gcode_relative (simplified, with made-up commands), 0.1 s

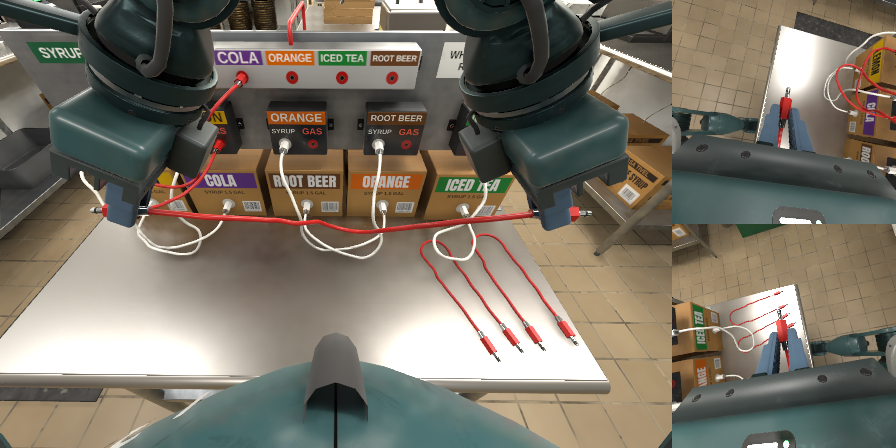R 298 -196 349, 0 -57 -82, -100 0 0, 13. L 301 193 350, 1 56 -83, 100 -2 0, 14. Base. Head 0 46. Camera 110 1 520, 70 0 -72, 0 -100 0

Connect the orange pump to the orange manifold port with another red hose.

T1 G91 G1 X0.0 Y0.0 Z0.0 A0.0 B0.0 C0.0 S0.5
T2 G91 G1 X0.0 Y0.0 Z0.0 A0.0 B0.0 C0.0 S0.2
M100 (base) 0.1 7.9 0.0
